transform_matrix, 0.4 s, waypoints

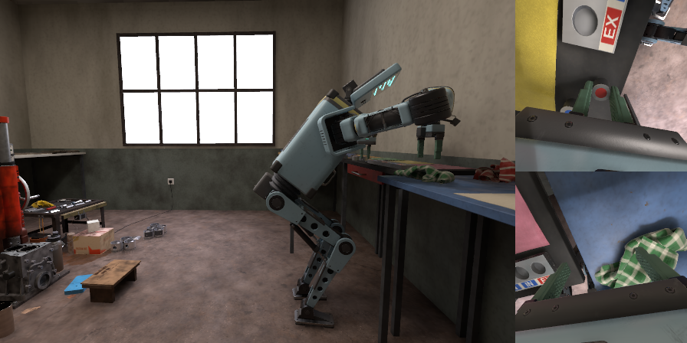R 423 -264 870, 0 0 -100, 0 -100 0, 110. L 348 284 836, 0 -1 -100, -100 -5 0, 29. Base. Camera -177 -1365 921, -9 99 -11, 100 9 0
right matrix: 1.000 -0.001 0.000 0.423 -0.001 -1.000 0.000 -0.264 0.000 0.000 -1.000 0.870; gripper: 0.110
left matrix: 0.049 -0.999 0.003 0.348 -0.999 -0.049 -0.008 0.284 0.008 -0.003 -1.000 0.836; gripper: 0.029
base: 0.000 0.000 0.000

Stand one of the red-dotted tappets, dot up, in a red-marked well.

right matrix: 1.000 0.000 0.000 0.423 0.000 -1.000 0.000 -0.264 0.000 0.000 -1.000 0.870
left matrix: 0.049 -0.999 0.003 0.365 -0.999 -0.049 -0.008 0.251 0.008 -0.002 -1.000 0.874; gripper: 0.025
